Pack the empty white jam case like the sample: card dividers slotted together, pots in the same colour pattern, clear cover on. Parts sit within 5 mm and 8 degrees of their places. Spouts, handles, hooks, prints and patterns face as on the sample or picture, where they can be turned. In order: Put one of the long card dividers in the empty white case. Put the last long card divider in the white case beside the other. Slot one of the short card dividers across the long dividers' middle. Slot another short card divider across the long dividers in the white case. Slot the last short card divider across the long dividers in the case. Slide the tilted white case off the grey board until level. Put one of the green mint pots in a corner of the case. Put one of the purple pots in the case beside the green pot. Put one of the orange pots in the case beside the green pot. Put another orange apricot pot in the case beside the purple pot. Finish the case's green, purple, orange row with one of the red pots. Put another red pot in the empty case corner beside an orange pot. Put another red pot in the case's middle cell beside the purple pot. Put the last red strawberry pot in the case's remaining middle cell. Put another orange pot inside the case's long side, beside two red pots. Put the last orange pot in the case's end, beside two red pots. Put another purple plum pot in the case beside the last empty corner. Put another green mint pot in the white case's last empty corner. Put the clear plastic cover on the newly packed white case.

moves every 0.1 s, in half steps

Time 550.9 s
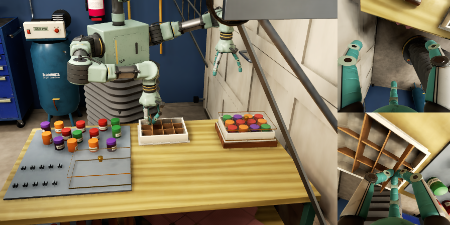C527 R482676575502600500401502488000t500492647i506506646m494506646e415608551 L569635638500600500438500421142t500582647i571459647m429459647e568585708

R497512501
R497512501
R497512501
R497510501
R497510501
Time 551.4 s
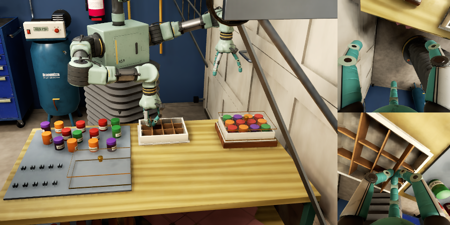C527 R482679575502600500401502488000t500492647i506505646m494505646e415610551 L569635638500600500438500421142t500582647i571459647m429459647e568585708

R499510502
R497512501
R497512501
R497512501
R497510501
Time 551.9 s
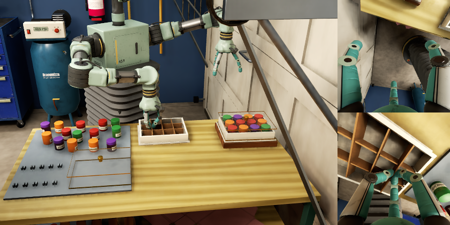C527 R482682575502600500401502488000t500492647i506505646m494505646e415612551 L569635638500600500438500421142t500582647i571459647m429459647e568585708

R499506502
hold
hold
hold
R497500501
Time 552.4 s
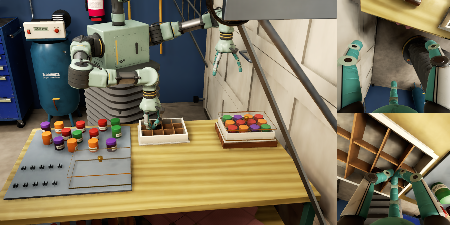C527 R482683575502600500401502488000t500492647i506505646m494505646e416612552 L569635638500600500438500421142t500582647i571459647m429459647e569585708

Rt500511494i489492492m511492492
R497502501t500504498i496497498m504497498
Rt500499500i501500500m499500500
Rt500498500i502501500m498501500
Rt500497500i503501500m497501500
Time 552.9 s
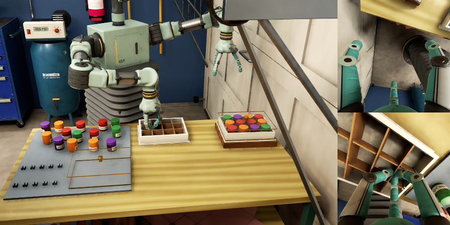C527 R482683575502600500401502488004t500489647i507507646m492506646e416613552 L569635638500600500438500421142t500582647i571459647m429459647e568585708

Rt500496500i504502500m496502500
Rt500493499i507503500m492503500
Rt500495500i507502501m491503501
Rt500498500i509502502m490503502
Ri509502502m489503503
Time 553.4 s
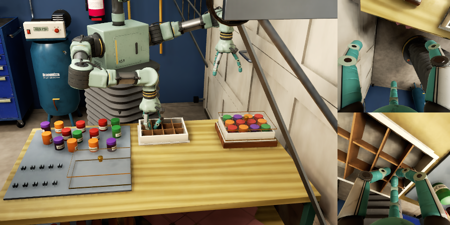C527 R482683575502600500401502488012t500483647i511508645m490508644e416612552 L569635638500600500438500421142t500582647i571459647m429459647e568585708

Ri509502502m489503503
Ri509502503m488503504
Ri510502503m488503504
R494500501i511502504m487503505
R493500500m486503505
R493498500i512502504
R493494500m486503504
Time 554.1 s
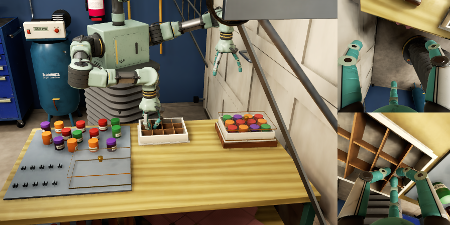C527 R482682575502600500401502488015t500484647i513508645m487508645e415612551 L569635638500600500438500421142t500582647i571459647m429459647e569586708

R493478500i512502504m486503504
R489462502t500496500i515505504m483505504
R466444503t500487500i522510502m477510502
R437434503500498500500t500484499i528512500m472513500
R406444503i530512500m470512499
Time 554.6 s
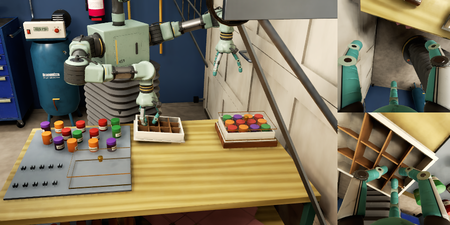C527 R478675575502600500401502488031t500473647i516514645m483514645e411607551 L570635638500600500438500421142t500582647i571459647m429459647e569585708

R381462503i532510502m468510501
R368478504i533510502m467510502
R366486505501500503500i536507503m464508503
R372494506i539507504m462508504
R385506505501498506500i541508504m460507504
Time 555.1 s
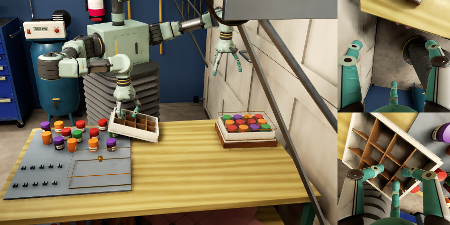C527 R455669576502600499401502487040t500467646i518517641m481518642e386603550 L569635638500600500438500421142t500582647i571459647m429459647e568585708

R411520506i538510504m464508502
R440524502i506502502m491501501
R464526502i504501503m493501502
Ri502501503m495502503
Ri503503502m494503502
